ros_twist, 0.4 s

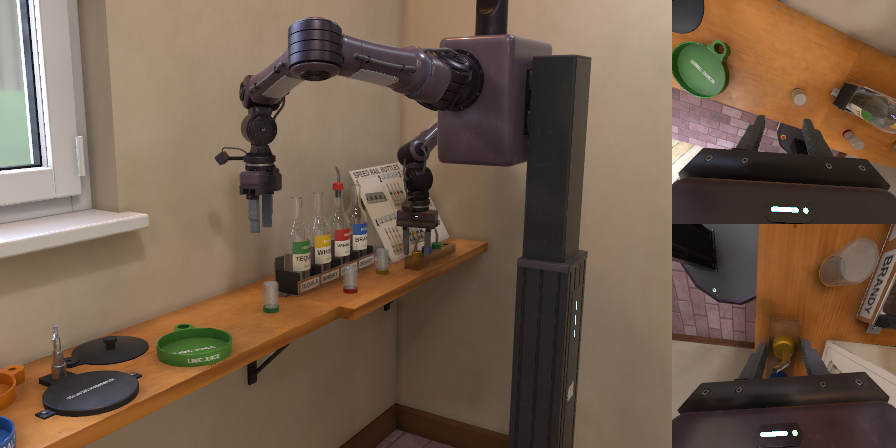R 330 -208 49, 0 0 -100, 98 21 0, 48. L 424 368 212, 0 0 -100, 26 -97 0, 54. Base. Camera -502 1476 496, 54 -82 -19, -84 -55 0

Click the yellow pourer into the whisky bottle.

right_twist: {linear: {x: 0.001, y: 0.000, z: 0.000}, angular: {x: 0.00, y: 0.00, z: 0.00}}
right_gripper: {position: 0.000}
left_twist: {linear: {x: 0.000, y: 0.000, z: 0.000}, angular: {x: 0.00, y: 0.00, z: 0.00}}
left_gripper: {position: 0.054}
cmd_vel: {linear: {x: 0.000, y: 0.000}, angular: {z: 0.000}}
